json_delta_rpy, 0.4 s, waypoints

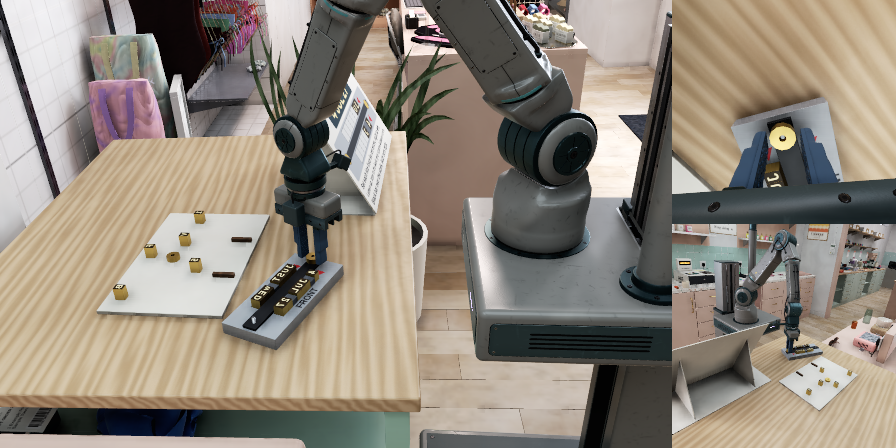R 435 1 45, 0 0 -100, -84 53 0, 31. Base. Camera 253 916 629, 13 -86 -49, -99 -11 -6

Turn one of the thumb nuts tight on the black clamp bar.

{"arm": {"position": {"x": 0.1, "y": -0.1, "z": 0.5}, "rotation": {"roll": 0.0, "pitch": 0.0, "yaw": 53.2}}}
